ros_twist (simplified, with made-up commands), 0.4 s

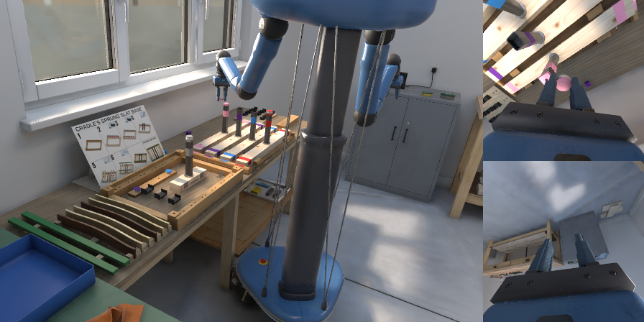R 387 -474 362, 44 -38 -81, 65 76 0, 44. L 543 408 247, 1 1 -100, -27 96 0, 28. Base. Camera -1474 409 790, 91 -6 -41, -4 -100 7

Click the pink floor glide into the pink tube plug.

right_twist: {linear: {x: 0.000, y: 0.000, z: 0.000}, angular: {x: 0.00, y: 0.00, z: 0.00}}
right_gripper: {position: 0.044}
left_twist: {linear: {x: 0.050, y: -0.067, z: 0.006}, angular: {x: -0.01, y: 0.04, z: -0.04}}
left_gripper: {position: 0.000}
cmd_vel: {linear: {x: 0.000, y: 0.000}, angular: {z: 0.000}}
